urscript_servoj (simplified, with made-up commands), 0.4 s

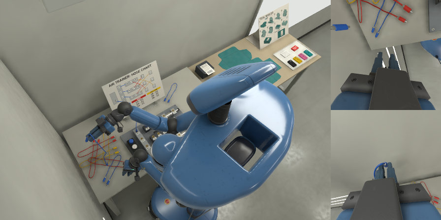R joints -47 41 92 38 -69 -16, 455 381 491, 10 95 -29, 97 -16 -19, 12. L joints 6 -27 140 -22 -98 -53, 294 325 161, 19 40 -90, -60 -67 -43, 22. Torso joints 749. Base. Camera -149 500 1586, 36 -39 -85, -70 -72 4
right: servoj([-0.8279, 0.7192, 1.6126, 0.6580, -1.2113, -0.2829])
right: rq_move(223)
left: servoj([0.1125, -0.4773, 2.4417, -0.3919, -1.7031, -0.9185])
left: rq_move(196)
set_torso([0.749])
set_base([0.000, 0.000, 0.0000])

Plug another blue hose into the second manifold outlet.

right: servoj([-0.8450, 0.6996, 1.4895, 0.7244, -1.1128, -0.2349])
right: rq_move(255)
